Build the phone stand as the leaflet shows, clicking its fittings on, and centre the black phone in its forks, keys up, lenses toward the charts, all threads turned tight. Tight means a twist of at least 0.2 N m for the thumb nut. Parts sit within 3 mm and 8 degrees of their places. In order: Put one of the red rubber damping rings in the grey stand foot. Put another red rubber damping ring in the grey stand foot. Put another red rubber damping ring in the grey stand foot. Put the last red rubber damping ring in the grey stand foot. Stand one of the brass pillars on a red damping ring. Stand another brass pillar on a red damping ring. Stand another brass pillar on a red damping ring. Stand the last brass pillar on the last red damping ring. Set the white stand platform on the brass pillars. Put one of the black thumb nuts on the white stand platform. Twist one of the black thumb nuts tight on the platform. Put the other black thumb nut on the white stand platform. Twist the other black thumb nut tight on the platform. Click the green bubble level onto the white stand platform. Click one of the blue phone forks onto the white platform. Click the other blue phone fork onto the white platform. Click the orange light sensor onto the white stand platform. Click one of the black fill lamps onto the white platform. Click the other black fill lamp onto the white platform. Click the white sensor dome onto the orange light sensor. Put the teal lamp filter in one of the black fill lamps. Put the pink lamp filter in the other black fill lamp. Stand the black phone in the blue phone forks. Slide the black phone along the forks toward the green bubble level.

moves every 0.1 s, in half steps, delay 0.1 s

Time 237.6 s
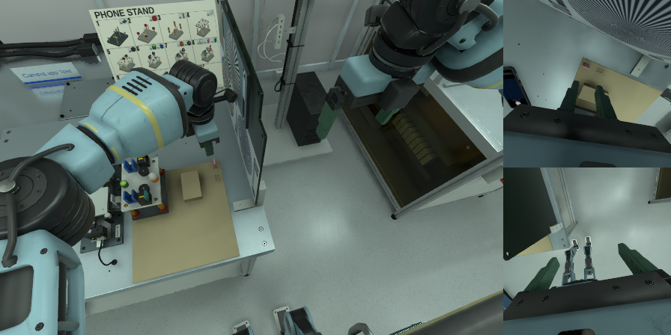C560 R548584322500600499596500529110e616563319 L476643347500600499534499406031e442576280

L502586506e519548503
L499566502e513534501
L499540498
L500514500
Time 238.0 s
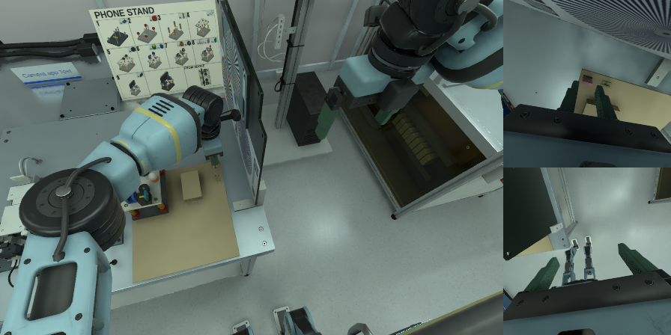C560 R547584322500600499596500529110e616563319 L477658347500600499532499405031e445584280

hold
hold
hold
L500510500500508500500
L502518499499514502500
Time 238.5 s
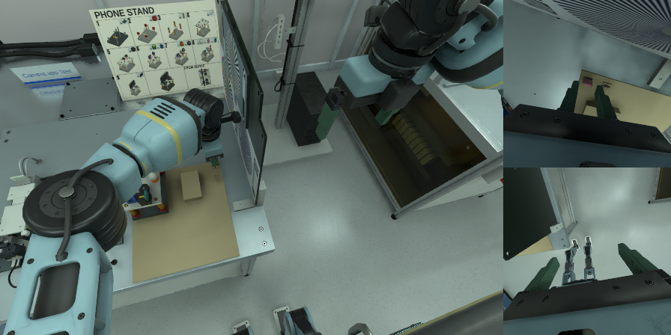C560 R547584321500600499596500529110e616563319 L477658348500600500531500405031e445584280

L501522498499510502500
L502518499501504502485
L498512501
hold
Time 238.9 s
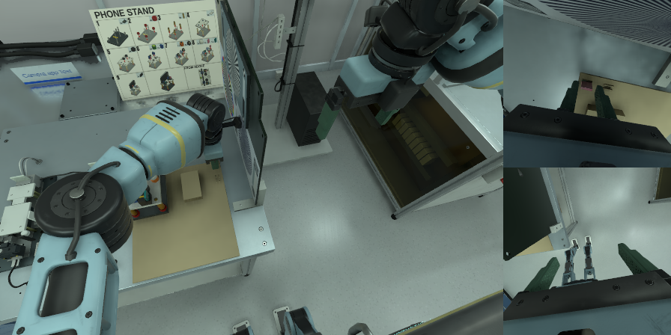C560 R548584322500600499596500529110e616563319 L477662348498600499525500403024e447586280

hold
L500498500
L500486500500500500494
L500464500
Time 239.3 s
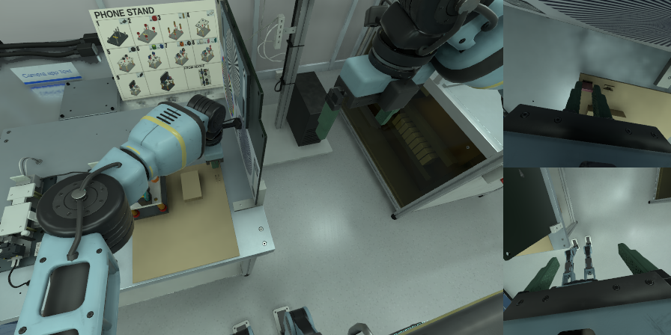C560 R548584322500600499596500529110e616563319 L477661348498600499525500403020e447585280

L498426499
L493394498
L465388493e458434488
L436404484e440440476
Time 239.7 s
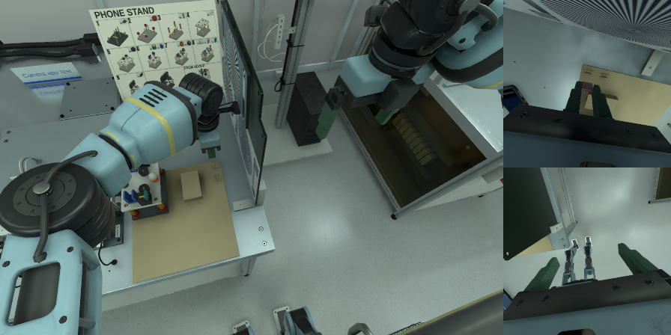C560 R548583321500600499596501529110e616563319 L474641347498600500525500403020e440575279

L403440476498500499500e424462464
L383474471e420486455
L372494470e423496450
L376498470e432498452
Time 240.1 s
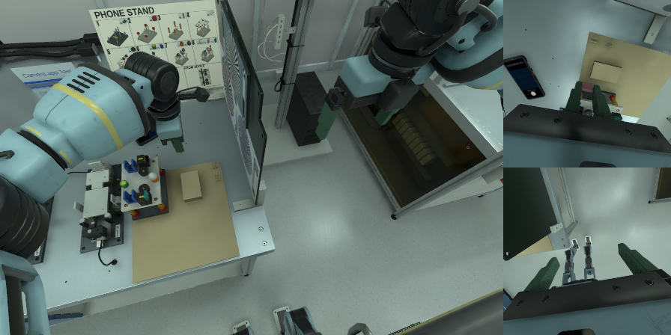C560 R547583321500600500596501529110e616563319 L450633341499600499525499403020e424569270

L400502475e448500460
L427502482
L461498492
L487500497
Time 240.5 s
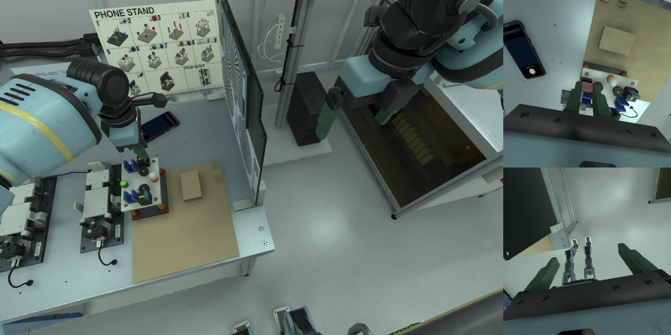C560 R547583321500600500596500529110e616563319 L434633337499600499525499403020e415570264

hold
hold
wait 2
L498502501
L498506501
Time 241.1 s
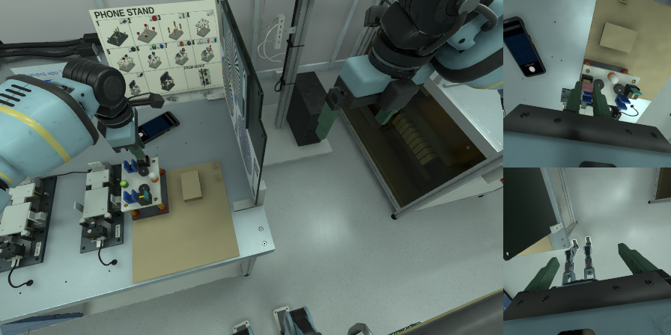C560 R547584321500600499596500529110e616563319 L434633337499600499525499403020e415570264

L500514500
L500522500
L500524500
L500524500
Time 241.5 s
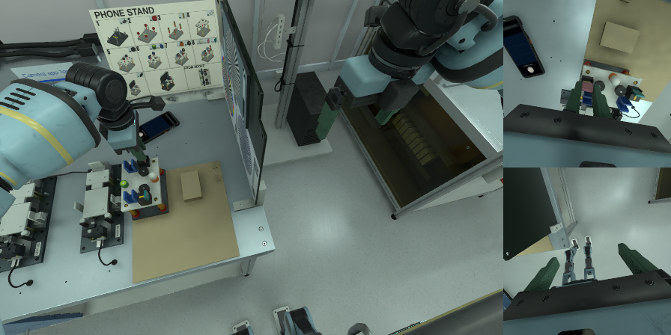C560 R548584321500600499596500529110e616563319 L434637337499600499525499403020e416572264

L498516501502498499500
L500510500
L500504500500500500500
hold
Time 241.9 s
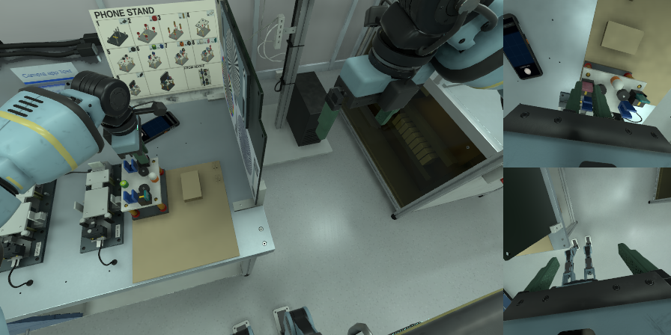C560 R548584321500600499596500529110e616563319 L434640337499600499526500403020e415573264

hold
L500500500500500500515
L500500500500500500509
hold
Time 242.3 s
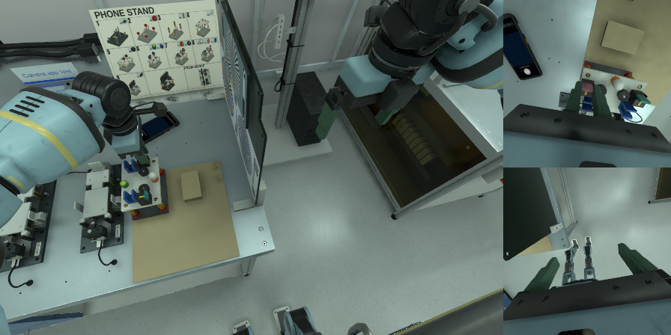C560 R548584321500600499596500529110e616563319 L434640337499600499526499403029e415573264

hold
L500498500
L500484500
L498466501
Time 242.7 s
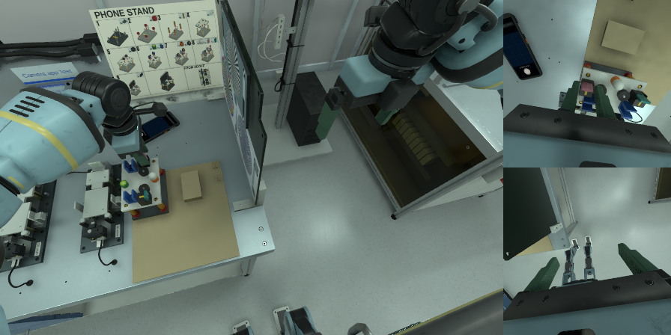C560 R547584322500600499596500529110e616563319 L433639337499600499526499403029e415573264

L494448500501496498500
L484444496505486497500e483470484
L452460490513462493500e460478459
L419486482519438487540e439498433
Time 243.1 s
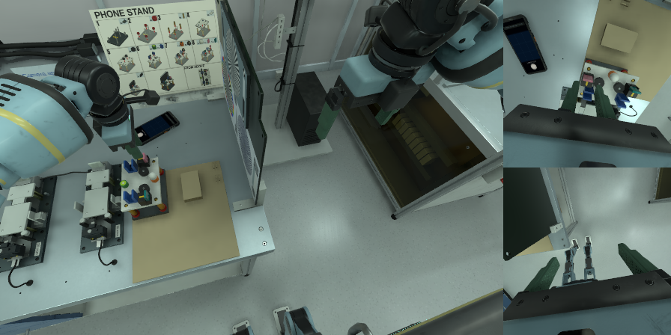C560 R548584322500600499596501529110e616563319 L431629337501600502533502406029e411567259

L397498477523422477540e432512414
L393498477524420473540e437516411
L401496478520428472540e451514418
L421502482516440475528e465514439
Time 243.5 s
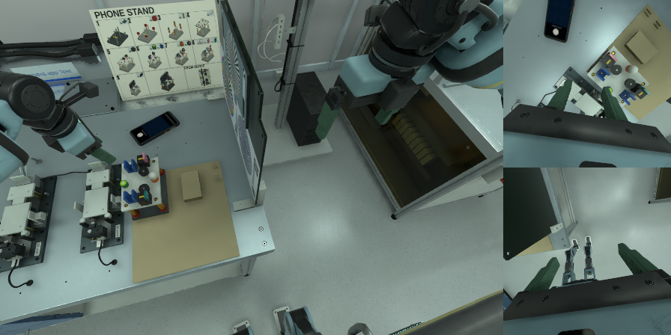C560 R547583321500600500596501529110e616563319 L409628332510597522579505439069e398570242

L452498492510464485500
L482500496504486493500
L498500501
hold
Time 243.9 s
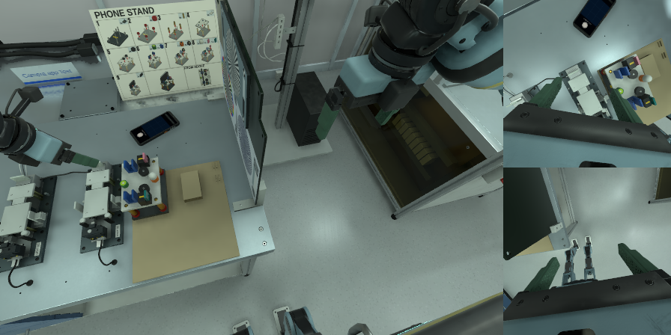C560 R547584321500600499596500529110e616563319 L401628330514594531591500458090e396571236

hold
hold
B500500496
B500500485
B500500469
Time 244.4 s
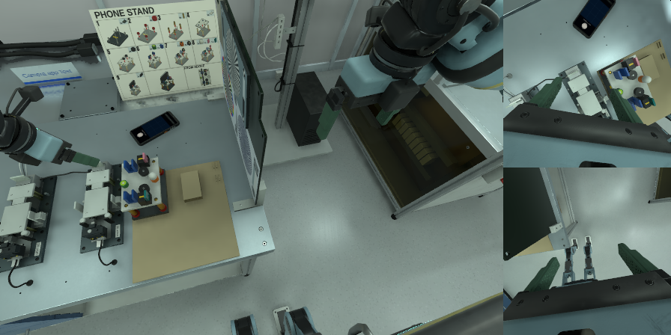C560 R549584321500600499596500528110e618563317 L403628332515594530590500457090e396571239

B500500454
B500500442
B500500434
B500500430
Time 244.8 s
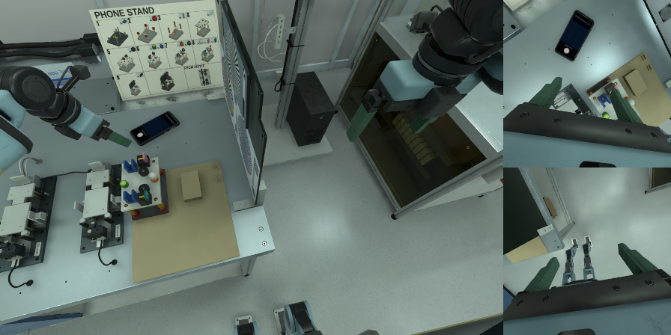C560 R567584317500600500599500511110e633563302 L424628352519594527582500442090e402571261

B500500431
B500500436
B500500444
B500500456
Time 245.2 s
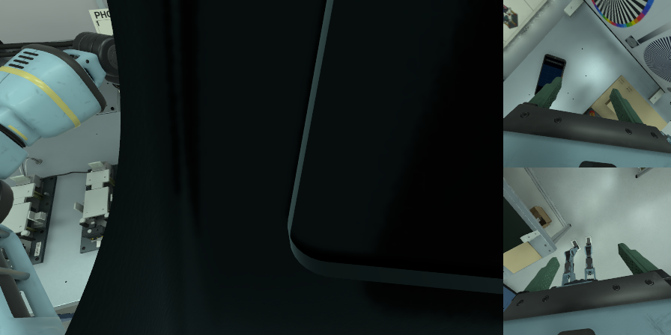C560 R586584309499600500600501492110e649563281 L453628371524594523569500428090e414571286

B500500471
B500500488
hold
hold
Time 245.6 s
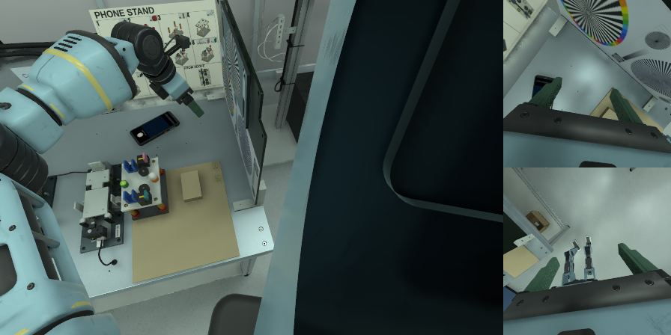C560 R591584306499600500599501487110e652563275 L461628375525594522565500424090e417571292

hold
hold
R500502500 L500502500
R501516502498500501500e502514506 L502520499498500501500e499548504
R501536504496500501500e506532515 L501542498496500501500e498602507
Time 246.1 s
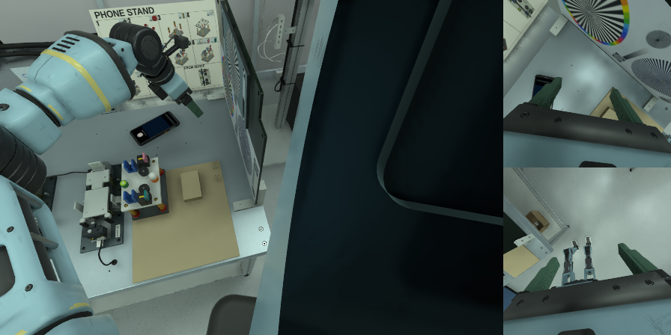C560 R591584306499600500599501487110e652564276 L461628375525594522565500424090e417575292

R501548504e508546521 L498558499e496628509
R500534500e507540519 L497536503e500616506
R499516496504500499500e503524512 L498510501504500499500e505594505
R498500494 L500492500e511562503
